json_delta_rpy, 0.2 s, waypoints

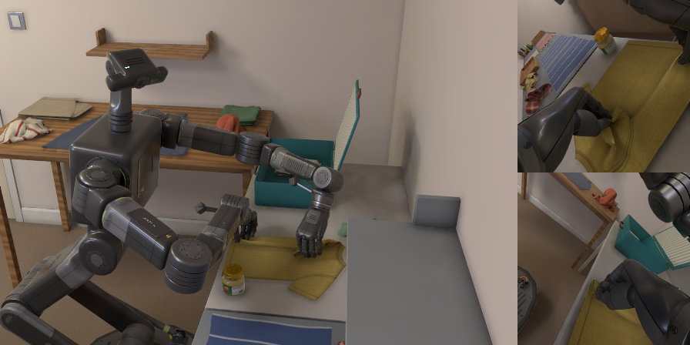R 358 47 26, 0 14 -99, 0 99 14, 0, tips 15 41 125, 21 52 126, 4 48 126, -13 47 122, -28 49 109. L 569 -5 28, 0 9 -100, 37 92 8, 0, tips 13 -43 124, 22 -50 126, 3 -51 126, -12 -47 122, -28 -48 109. Base. Camera 636 -1375 951, -13 89 -44, 99 15 0

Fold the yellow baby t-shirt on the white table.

{"right": {"position": {"x": -0.1, "y": 0.0, "z": 0.1}, "thumb": {"thumb_x": 2.5, "thumb_y": 17.5, "thumb_z": -9.5}, "index": {"index_x": -0.5, "index_y": -6.5, "index_z": -4.0}, "middle": {"middle_x": 0.5, "middle_y": 2.0, "middle_z": -2.5}, "ring": {"ring_x": 0.0, "ring_y": 9.0, "ring_z": 0.0}, "little": {"little_x": -1.0, "little_y": 7.0, "little_z": 0.5}}, "left": {"position": {"x": -0.1, "y": 0.3, "z": 0.3}, "thumb": {"thumb_x": 4.0, "thumb_y": -15.5, "thumb_z": -9.0}, "index": {"index_x": -1.5, "index_y": 7.5, "index_z": -5.0}, "middle": {"middle_x": 0.9, "middle_y": 1.0, "middle_z": -3.5}, "ring": {"ring_x": -0.5, "ring_y": -9.0, "ring_z": 0.5}, "little": {"little_x": -1.0, "little_y": -9.1, "little_z": 0.5}}, "base": {"forward": 0.0, "left": 0.1, "turn_left": 0.0}}
